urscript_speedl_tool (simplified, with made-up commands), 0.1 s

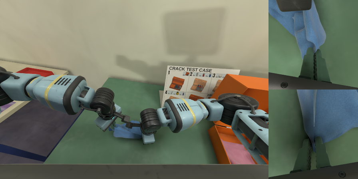R 56 536 178, -3 100 5, -11 -5 99, 10. L -110 455 201, 0 100 0, -57 0 -82, 2. Base. Head 0 44. Camera 549, 0 70 72, 100 0 0

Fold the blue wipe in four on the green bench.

right: speedl(in_tool([0.000, 0.016, -0.001, 0.00, 0.00, 0.00]), a=5)
right: rq_move(240)
left: speedl(in_tool([0.000, 0.000, 0.000, 0.00, 0.00, 0.00]), a=5)
left: rq_move(252)
set_base([0.000, 0.000, 0.00])
set_head([0.00, 0.00])
